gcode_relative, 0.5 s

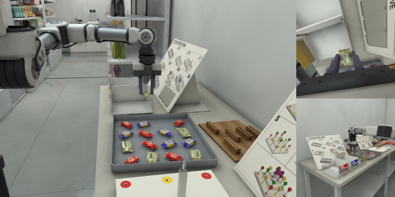R 696 115 939, -1 0 -100, 94 -35 -1, 35. Base. Camera 274 -707 1247, 44 83 -35, 89 -46 2

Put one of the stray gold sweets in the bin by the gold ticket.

G91 G1 X1.5 Y65.5 Z-33.2 A0.2 B-0.1 C2.8 S31.8
